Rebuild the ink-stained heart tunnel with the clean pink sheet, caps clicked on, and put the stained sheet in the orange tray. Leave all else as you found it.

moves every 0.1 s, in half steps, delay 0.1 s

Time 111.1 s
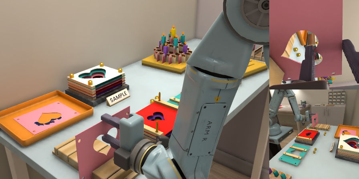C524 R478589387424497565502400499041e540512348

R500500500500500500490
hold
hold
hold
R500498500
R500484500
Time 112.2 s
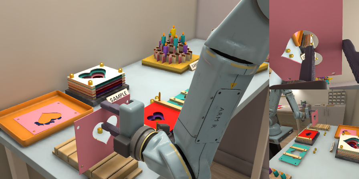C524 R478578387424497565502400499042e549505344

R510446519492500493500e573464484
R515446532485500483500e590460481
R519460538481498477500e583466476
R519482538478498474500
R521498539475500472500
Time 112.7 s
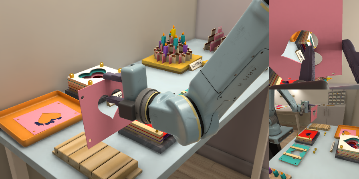C524 R482567396425518564487402512041e569496338

R524504538475500472500
R523510540475500471500
R523514540475500471500
R521514539475500472500
R523512540475500472500
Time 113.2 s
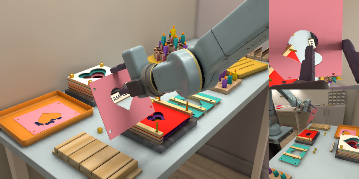C524 R488569406434551556461414533041e575495338

R524514538475500471500
R524516538475500471500
R524516538475500472500
R524514538475500472500
R524512536475500471500
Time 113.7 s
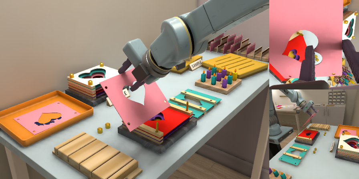C524 R495573417452578540441437550041e572497345

R524512536475500471500
R524512536475500472500
R524514536475500472500
R522516535477502471500
R523520533475502471500
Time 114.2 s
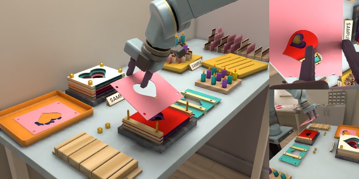C524 R501577427476595521428468561041e564503357

R521526528475500472500
R520532525476500473500
R516538519477502471500
R514542514476502473500
R510546508482500480500
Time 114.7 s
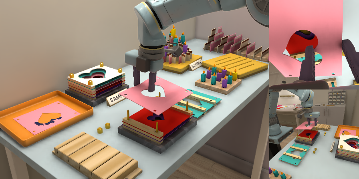C524 R506586433501600498425502566041e554514371

R507544503488500487500
R502528501494500493500
hold
hold
R501506498
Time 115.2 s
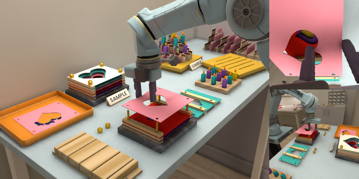C524 R507592434508599493425511565041e551518375

R501514498499500497500
R500514500
R497512501
R498512499
R499512497
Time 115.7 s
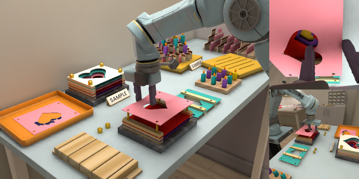C524 R507596434509599492425512565041e550519376

R502512501
R502512501
R500512500
R498512499
R500512500
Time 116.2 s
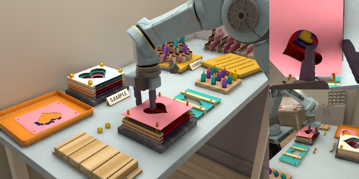C524 R507599434509599492425512565041e549520376

R500512500
R500512500
R500512500
hold
hold
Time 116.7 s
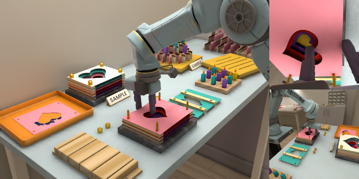C524 R507602434509599492425512565041e549521377

hold
R500500500500500500510
R503500499500500500507
hold
R503494499
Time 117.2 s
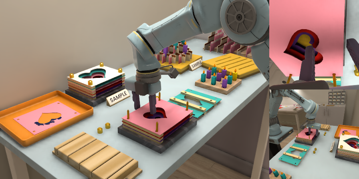C524 R507602434509599492425512565048e549520377

R501476498
R502452501
R505428504500506500500
R511414511502512501476
R522432520502522501500
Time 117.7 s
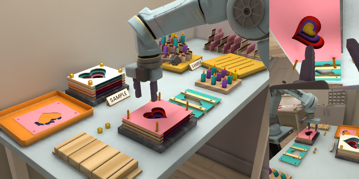C524 R509587435508599493428511568046e552517374

R532460528502532501500
R537484532503538499500
R535494530503538499500
R535500531503538499500
R533500531502538501500
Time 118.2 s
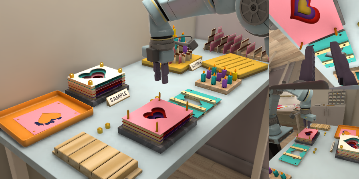C524 R518581443506600493455509589024e555517376

R532502528504536502500
R532500528504536500500
R534500529503538499500
R532500528502538501500e501508509
R532500528504536502500
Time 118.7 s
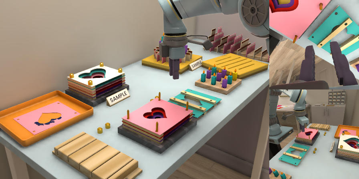C524 R527581451503600494489507599024e557518379

R530500527504536500500
R534502529503536499500
R534504529502536501500
R534504529504538502500
R534506529504538500500
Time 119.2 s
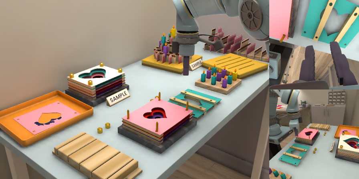C524 R536582459501600496525504597024e559520382

R532512528503536499500
R535520531503536499500
R535532531504538502500
R535546531504536502500
R530568527503530499500
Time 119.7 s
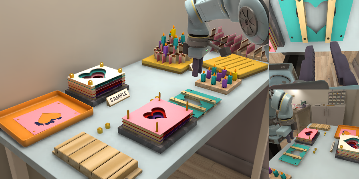C524 R545589467499600499556501583024e560524388

R524582521503524499500
R514576512500514500500
R505554504500504500500
R500528500
hold
